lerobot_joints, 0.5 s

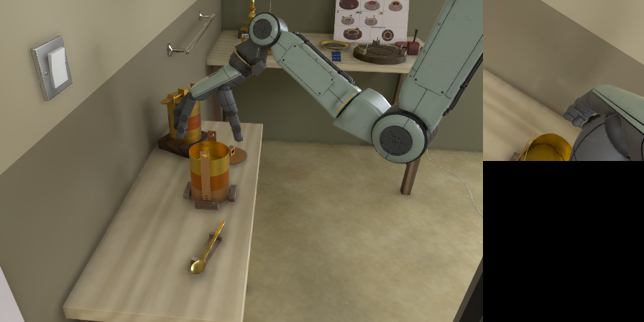R joints 12 6 113 24 -89 -24, 572 2 179, -3 11 -99, 94 34 1, 115, tips 19 -11 148, 27 124 149, 5 124 150, -17 125 146. Torso joints 755. Camera 161 703 600, 36 -77 -52, -90 -43 1
{"j1.pos": 12.1, "j2.pos": 6.5, "j3.pos": 112.9, "j4.pos": 23.6, "j5.pos": -88.8, "j6.pos": -23.6, "grip.pos": 100, "thumb_x.pos": 19.0, "thumb_y.pos": -11.5, "thumb_z.pos": 147.8, "index_x.pos": 27.5, "index_y.pos": 124.0, "index_z.pos": 149.1, "middle_x.pos": 5.4, "middle_y.pos": 124.5, "middle_z.pos": 149.6, "ring_x.pos": -16.6, "ring_y.pos": 124.6, "ring_z.pos": 145.6, "t1.pos": 754.5}

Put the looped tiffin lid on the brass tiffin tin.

{"j1.pos": 12.1, "j2.pos": 6.8, "j3.pos": 113.3, "j4.pos": 23.7, "j5.pos": -89.7, "j6.pos": -23.3, "grip.pos": 99, "thumb_x.pos": 19.1, "thumb_y.pos": -11.5, "thumb_z.pos": 147.8, "index_x.pos": 25.5, "index_y.pos": 124.5, "index_z.pos": 149.1, "middle_x.pos": 5.4, "middle_y.pos": 111.5, "middle_z.pos": 148.6, "ring_x.pos": -16.6, "ring_y.pos": 118.7, "ring_z.pos": 146.1, "t1.pos": 754.5}
